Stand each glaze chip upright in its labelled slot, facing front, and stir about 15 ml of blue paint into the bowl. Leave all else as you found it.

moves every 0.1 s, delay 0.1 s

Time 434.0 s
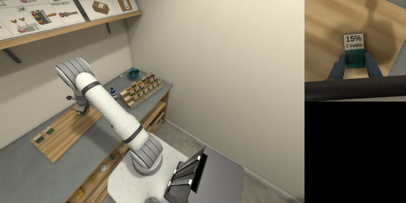C550 R355680369459591499497500600039e427558331

hold
R501501500
R501503500
R500506500
R500506500
R500504500
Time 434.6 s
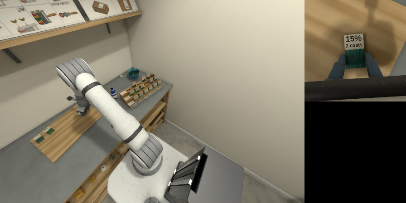C550 R355682369459591499497500600039e427559331

R500500500
hold
hold
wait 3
R500500500500500500513
hold
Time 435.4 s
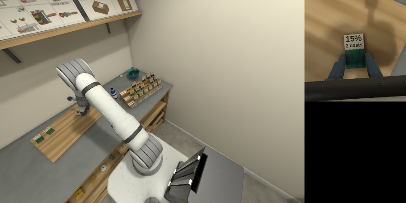C550 R355682369459591499497500600039e427559331

hold
hold
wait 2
R500498500
R500494500
R499489500500500499500
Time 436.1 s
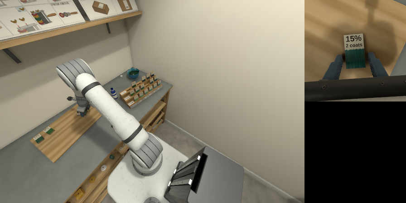C550 R355682369459591499497500600052e427559331

R498484499500500495500
R494482499500500488500
R490484499500500480500
R488489500501500475500
R488493501502500473500
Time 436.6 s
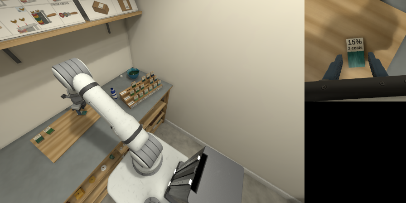C550 R352674369474596498496501600052e425558328

R489495500502500475500
R491499500501500478500
R493503499501500483500
R496506499501500490500
R499506499500500496500
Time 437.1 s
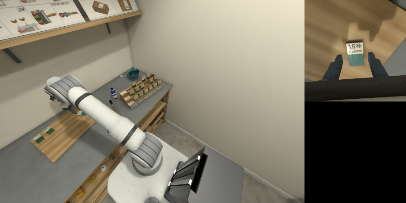C550 R347673369514599500497500600052e412576326

hold
hold
hold
R500506500
R500512501
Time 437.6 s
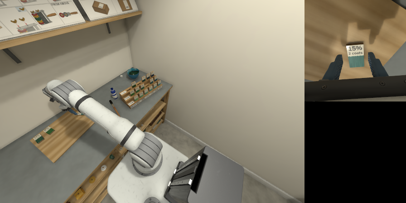C550 R346675369517598500497500600052e410580326

R499516501
R499515500
R500512499
R501508499
R500504500
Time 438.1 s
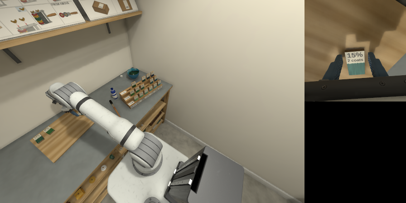C550 R346681369517598500497500600052e409584327

hold
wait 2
R500499500500500500460
R500499500500500500460
R500499500500500500460
R501500500500500500460
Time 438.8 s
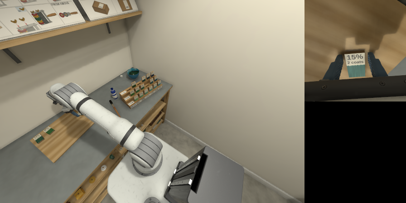C550 R346682369517598500497500600046e409585327

R501500500500500500460
R500500500500500500490
R500498500500500500490
R500494500500500500490
R502482500500500501500
R504468501500500502500
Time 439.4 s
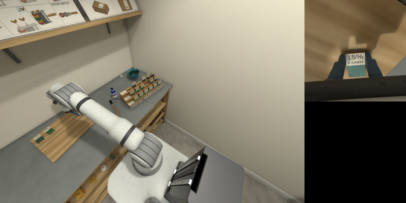C550 R346681369517598500497500600039e409584327

R511453505498501504500
R521442511494501507500
R533439518490502510500
R542443522486502513500
R549450526485503515500
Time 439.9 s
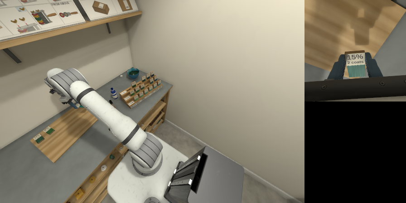C550 R354658373507600493498507600039e421564329

R554455529485504518500
R558460530486505520500
R560465531488506522500
R560470532490507524500
R562474533493509526500
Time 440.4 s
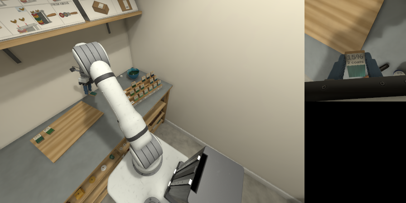C550 R381636387474592471499530595039e448545337

R564477533496511527500
R565480533499514527500
R564483534503516527500
R565486535506518526500
R566490535509519524500
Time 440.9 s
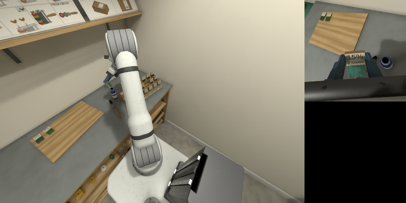C550 R414625404429567477503535594039e476537341

R566493534512521522500
R565497534515523519500
R566500535517524516500
R566505535517525513500
R565511535517526510500
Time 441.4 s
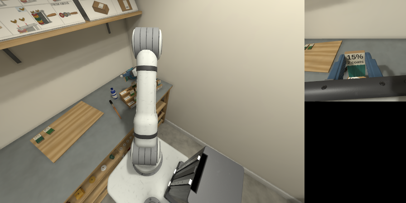C550 R447621422409536520529519594039e496537343

R563520533516526506500
R560529532515525502500
R551539528510522500500
R538549521505517499500
R524550513501511499500
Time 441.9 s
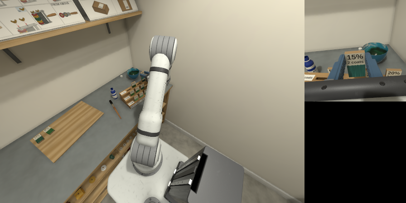C550 R479633438425517564565500576039e510546350

R511544507499505500500
R502532503498502500500
R499519501
R499509500
hold
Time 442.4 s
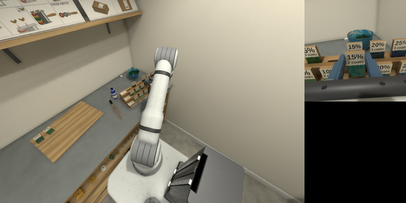C550 R486652442432517572573500569039e514559360

hold
hold
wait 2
R499502500
R499504500
R499505500
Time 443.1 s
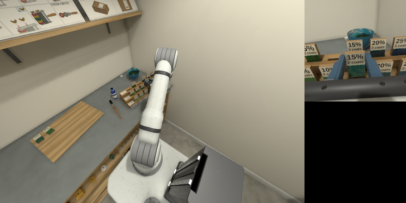C550 R485653442432518571572500569039e514560361

R500505499
R500506499
R500506500
R500506500
R500505500
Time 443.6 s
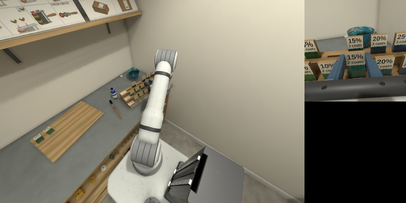C550 R485656442432517571572500569039e514562362

R499507500
R499509501
R499507500500499500500
R500505500
R500506500
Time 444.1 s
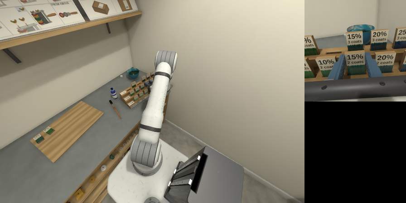C550 R485659442432517571572500569039e515564363

R499505500
hold
hold
R500500500
hold
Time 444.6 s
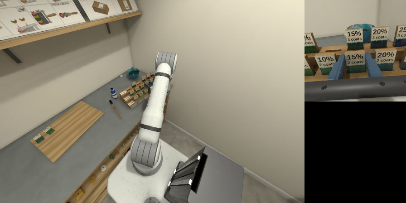C550 R485660442432517571572500569039e515566364

R500500500500500500500
hold
R500500500500500500513
hold
hold
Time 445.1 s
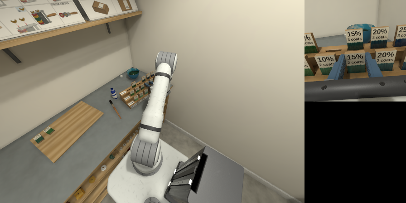C550 R485660442432517571572500569039e515565364

hold
hold
hold
R501499499
R503498497
R506495493
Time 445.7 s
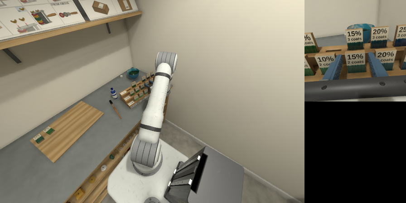C550 R486660442432517571572500569052e515565364

R509489489500500499500
R507481487502498498500
R497474487505495495500
R482470486510490489500
R464470479517482481500
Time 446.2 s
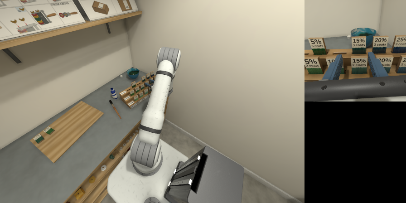C550 R487651436429517569569493572052e517559359

R449474471523475476500
R441481466527469473500
R437487463530465473500
R436492462533462474500
R436495462535460477500
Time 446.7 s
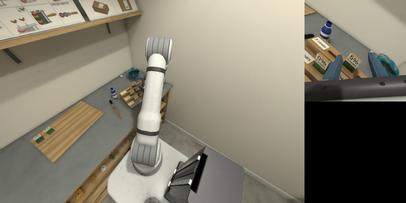C550 R460641420412528538514438577052e505546351

R437498463536459480500
R439500464536458483500
R440502465536457487500
R442503466535457489500
R443504466535456492500
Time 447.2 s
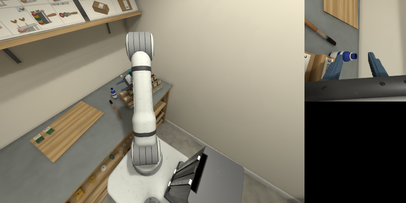C550 R428641402411546495454412511052e487541347

R444504466535456494500
R445506467534455497500
R445506467533454499500
R446507467533453501500
R446507468532453502500
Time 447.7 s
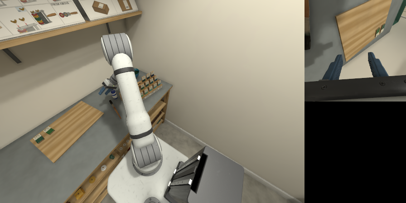C550 R400643385433565465475435428052e468542343

R447508468531453504500
R447508468529452505500
R447509468528452506500
R446510468528451506500
R446511468527451507500
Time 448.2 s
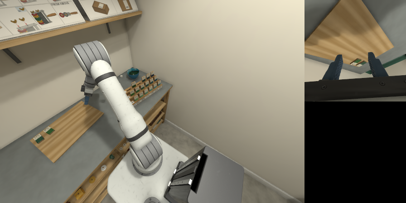C550 R373648369462583459552483416052e447546336

R446512467525450507500
R446513467524450507500
R445513467524449507500
R444514467524449508500
R443516466523449507500
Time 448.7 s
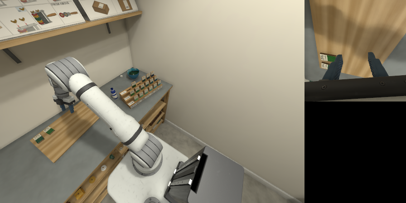C550 R345654352483595474598515491052e426554324

R443519466522449506500
R443522466522449505500
R443525466522450505500
R449527469520455504500
R463527478515468502500
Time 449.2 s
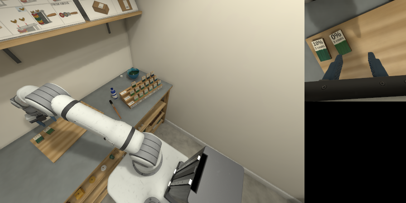C550 R315665335486599500564509577052e407571310

R478523488509481501500
R490516495504491501500
R497509498
R500503500
R501501501
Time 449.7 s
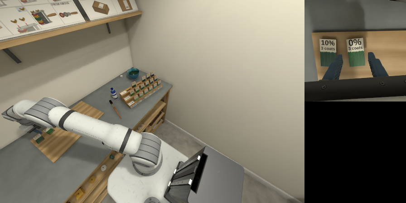C550 R307674330484598507542500591052e400583304

hold
hold
R501506500500499500500
R501512501
R501517501500499500500
R501516501
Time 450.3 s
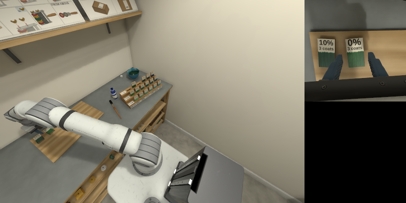C550 R307677330484598507541500591052e400584304

R501512500
R500508500
R500504500
hold
hold
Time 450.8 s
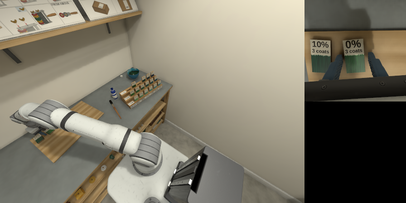C550 R307683330484598507541500591052e399587304

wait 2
R500500499500500500460
R500500499500500500460
R500500500500500500460
R500500500500500500460
R500500500500500500490
